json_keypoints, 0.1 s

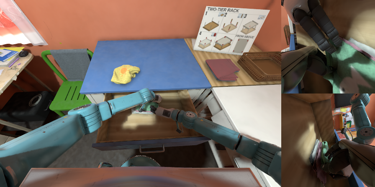R 471 -101 671, 64 26 -73, 5 93 37, 29, tips 15 25 125, 21 69 126, 4 69 125. L 563 -83 668, 60 20 -77, -3 97 23, 0, tips 15 -36 125, 22 -50 126, 5 -50 126. Base. Head 0 55. Camera 165 0 1289, 57 0 -82, 0 -100 0
{"right": {"points": [395.1, -131.7, 758.3, 470.3, -123.4, 662.0, 472.5, -78.0, 680.2], "thumb": [14.8, 24.9, 124.7], "index": [21.3, 69.0, 125.6], "middle": [4.0, 68.8, 125.4]}, "left": {"points": [490.3, -107.6, 760.9, 562.3, -73.7, 670.6, 562.8, -93.1, 665.9], "thumb": [15.1, -36.4, 125.3], "index": [22.4, -50.3, 125.7], "middle": [4.9, -49.7, 126.0]}, "base": [0.0, 0.0, 0.000], "head": [-0.001, 0.959]}

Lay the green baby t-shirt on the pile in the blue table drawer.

{"right": {"points": [391.1, -142.7, 762.0, 463.7, -134.6, 663.7, 466.5, -88.7, 682.0], "thumb": [14.8, 24.4, 124.9], "index": [21.4, 69.3, 125.6], "middle": [4.0, 69.1, 125.4]}, "left": {"points": [490.4, -107.5, 760.4, 562.4, -73.6, 670.0, 563.0, -93.0, 665.4], "thumb": [19.7, -74.6, 106.4], "index": [17.3, -24.7, 112.8], "middle": [5.0, -36.7, 118.6]}, "base": [0.1, -0.1, 0.000], "head": [-0.002, 0.958]}
